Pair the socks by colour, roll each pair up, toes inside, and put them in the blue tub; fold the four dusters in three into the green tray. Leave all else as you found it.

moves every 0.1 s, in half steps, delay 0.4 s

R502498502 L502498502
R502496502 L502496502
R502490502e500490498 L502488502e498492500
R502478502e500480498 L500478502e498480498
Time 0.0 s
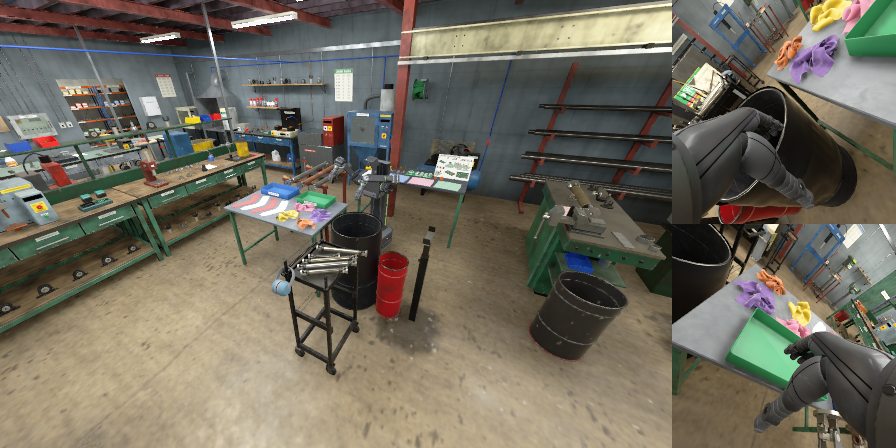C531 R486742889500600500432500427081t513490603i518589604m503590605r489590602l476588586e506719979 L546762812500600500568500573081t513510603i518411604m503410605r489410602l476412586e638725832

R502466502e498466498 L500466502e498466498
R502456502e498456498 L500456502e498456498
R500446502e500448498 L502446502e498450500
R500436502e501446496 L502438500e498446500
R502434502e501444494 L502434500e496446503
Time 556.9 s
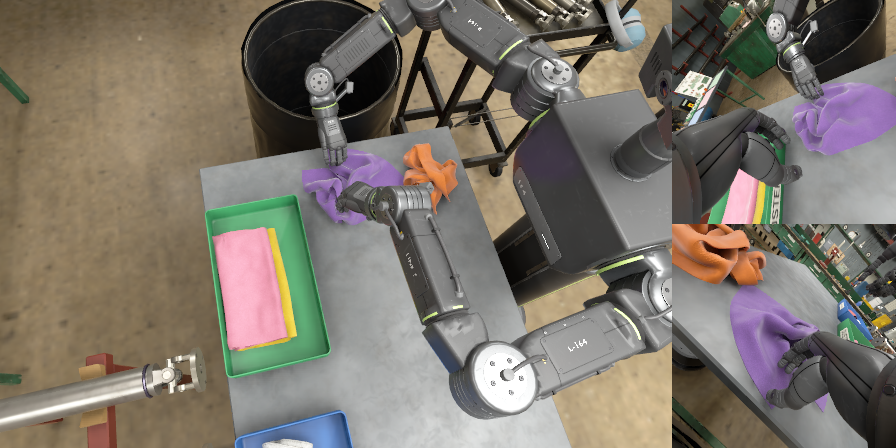C569 R515741391503600495537494407032t512517605i517561606m503562605r489562603l477564592e562662439 L526703335505600495569493428032t513483605i518439605m504438605r489438602l477436592e564650248

hold
hold
Rt501500500
hold
hold
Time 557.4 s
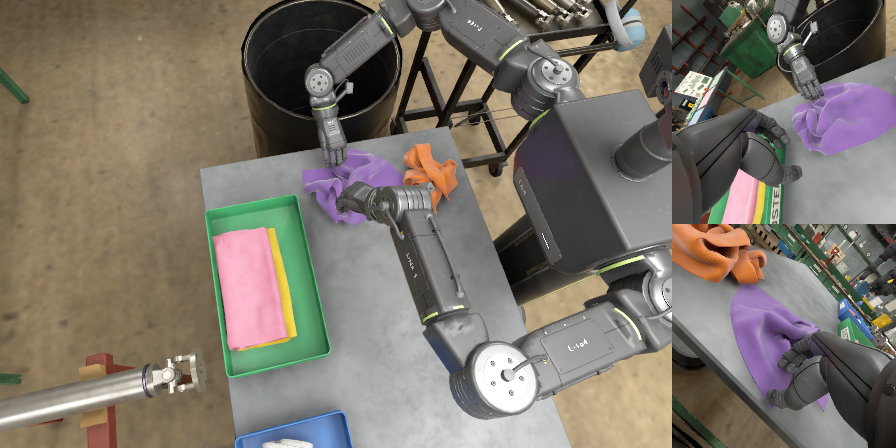C569 R515741391502600495537495407032t512517604i517561606m503562605r489562603l477564592e561662439 L526703334505600495569493428032t513483605i518439605m504438605r489438602l477436592e564650248

hold
R504502498
hold
Rt501499501
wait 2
Rt501500500
hold
Rt501501500i500499500m500499500r500499500
Rt501505500i500494500m500495500r500494500l500495500
Rt500505500
Rt500505500i500494500m500495500r500494500l500495500
Rt500505500i500494500m500495500r500494500l500495500
Ri500494500m500495500r500494500l500495500
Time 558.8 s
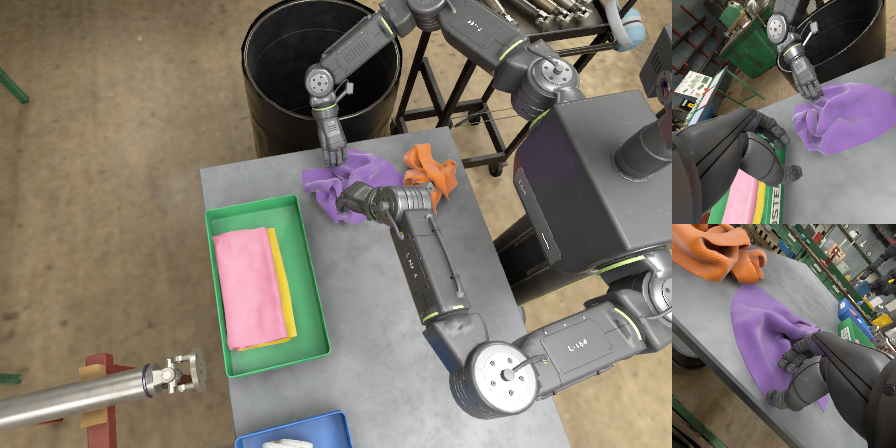C569 R515741391502600495537495407032t512517604i517561606m503561605r489562603l477564592e561662439 L526703335505600495569493428032t513483605i518439605m504438605r489438602l477436592e564650248

Rt500505500i500494500m500495500r500494499l500495500
Rt500505500i500494500m500495500r500494499l500495500
Rt500505500i500494500m500495500r500494500l500495500
Rt501505500i500493500m500494500l500495500
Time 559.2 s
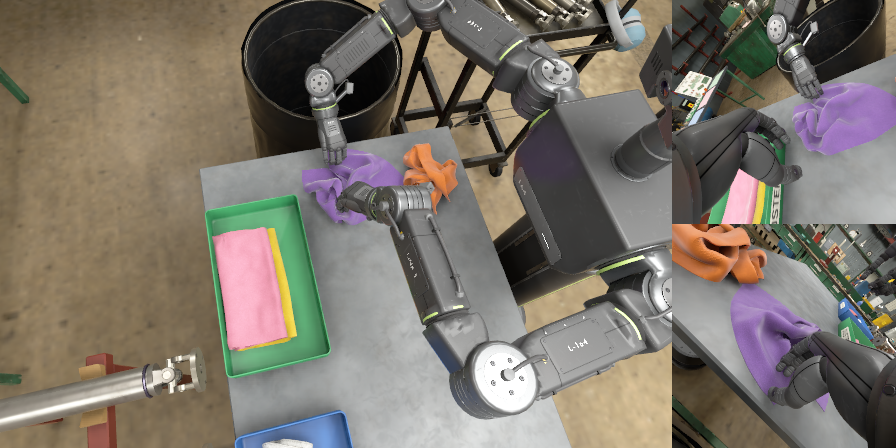C569 R515741391502600495537495407021t512521605i517554606m503555605r489554603l477558592e561662439 L526703335505600495569493428032t513483605i518439605m504438605r489438602l477436592e564650248

Rt501505500i500493499m500494500r500495500l500495500
Rt500505500i500493498m500494500r500494500l500494500
Rt500505500m500494500r500494500l500494500
R503502499t500505500m500494499l501494500
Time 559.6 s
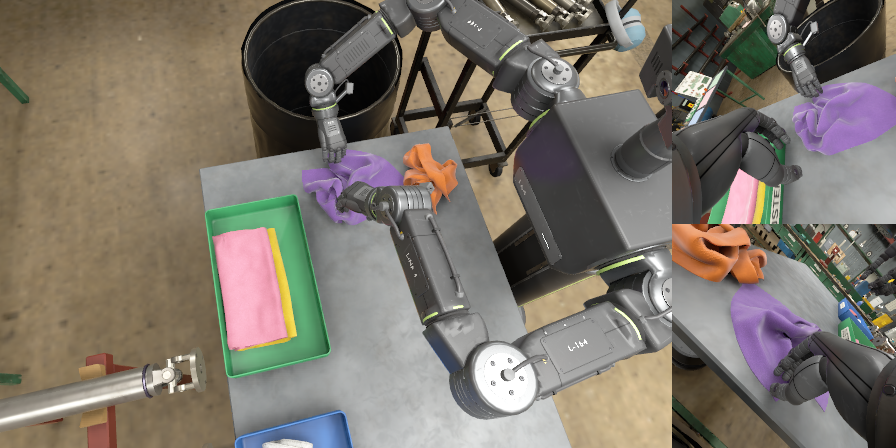C569 R515741391502600495537495407008t512527605i518546606m503549606r489547602l477551592e561662439 L526703335505600495569493428032t513483605i518439605m504438605r489438602l477436592e564650248

Rt500506499
Rt500508499
hold
Rt501508499
